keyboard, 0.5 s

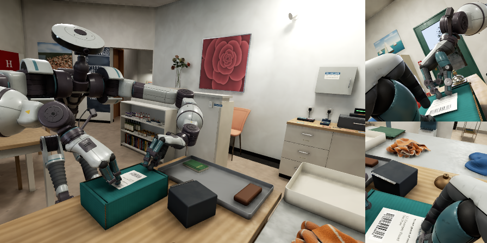R -203 319 574, 28 91 32, 75 0 -66, 0, tips 23 43 154, 24 73 155, 9 54 93. L -105 309 680, -46 71 -54, 29 69 66, 5, tips 21 -40 153, 24 -76 155, 8 -54 93. Camera 1238, 1 20 98, 100 -7 0

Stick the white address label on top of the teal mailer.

R> d12 f1 w15 z2 thumb -1 0 1 L> a1 f4 s1
